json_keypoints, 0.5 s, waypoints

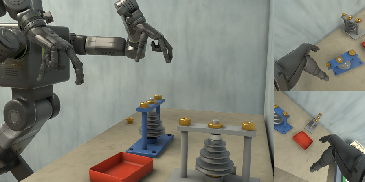R 360 -383 1079, 0 0 -100, 100 0 0, 96, tips 15 -12 123, 23 106 124, 6 106 125, -10 40 66, -21 39 60. L 506 0 1112, 0 0 -100, -100 0 0, 96, tips 15 12 123, 23 -106 124, 6 -106 125, -10 -40 66, -21 -39 60. Base. Camera 811 -1070 1168, -32 93 -15, 95 32 -1
{"right": {"points": [360.4, -382.7, 1198.9, 302.1, -382.7, 1079.0, 418.1, -382.9, 1078.8], "thumb": [15.0, -12.3, 123.0], "index": [23.2, 105.5, 124.3], "middle": [6.1, 106.3, 125.3], "ring": [-9.8, 40.0, 66.0], "little": [-21.5, 39.1, 59.7]}, "left": {"points": [506.1, -0.3, 1232.3, 447.8, -0.1, 1112.4, 563.8, 0.1, 1112.1], "thumb": [15.1, 12.3, 123.0], "index": [23.2, -105.6, 124.3], "middle": [5.9, -106.2, 125.3], "ring": [-9.7, -40.1, 66.3], "little": [-21.5, -39.2, 59.7]}, "base": [0.0, 0.0, 0.000]}

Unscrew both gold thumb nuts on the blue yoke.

{"right": {"points": [359.3, -382.5, 1199.5, 301.2, -382.1, 1079.5, 417.2, -382.2, 1079.4], "thumb": [14.9, -12.0, 123.1], "index": [22.6, 105.6, 124.3], "middle": [5.4, 106.3, 125.3], "ring": [-9.8, 40.2, 66.0], "little": [-21.3, 39.1, 59.7]}, "left": {"points": [505.2, 0.4, 1232.9, 446.9, 0.5, 1113.0, 562.9, 0.6, 1112.7], "thumb": [15.1, 12.0, 123.1], "index": [21.6, -105.5, 124.3], "middle": [5.5, -106.2, 125.3], "ring": [-9.8, -40.2, 66.1], "little": [-21.3, -39.2, 59.7]}, "base": [57.0, -41.6, -0.026]}
